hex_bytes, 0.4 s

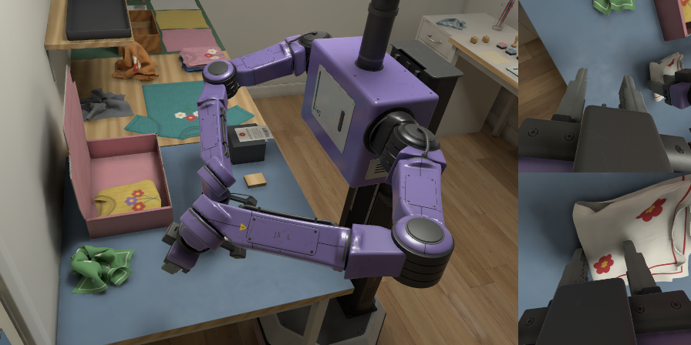R -54 882 782, -1 100 3, -14 -3 99, 47. L -119 710 562, -36 87 33, 30 -23 92, 42. Base. Camera 896, 5 64 76, 100 -7 0

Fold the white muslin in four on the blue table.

7F58478027D47FA800A408008008008008008008D6800800800
